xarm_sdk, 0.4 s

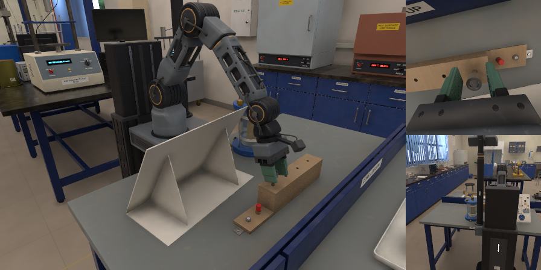R 552 18 938, 31 0 -95, -1 -100 0, 44. Base. Camera 875 -553 1334, -68 62 -39, 68 74 -3
arm.set_servo_cartesian([552.2, 17.9, 937.9, -180.0, -18.2, -0.7])
arm.set_gripper_position(398)
base.move(0.0, 0.0, 0.0)

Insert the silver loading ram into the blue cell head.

arm.set_servo_cartesian([552.5, 18.4, 937.6, -180.2, -18.0, -0.7])
arm.set_gripper_position(163)
